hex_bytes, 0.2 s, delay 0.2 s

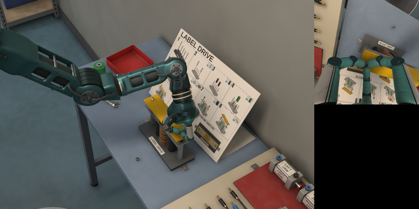R 86 1107 889, 0 100 1, -41 -1 91, 11, tips 0 -13 136, 11 6 136, -14 8 139. Base. Camera 1263, 0 74 68, 100 -1 0

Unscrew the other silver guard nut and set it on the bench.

8028008077FF7FE262EFF800800800800800800800800800800800800
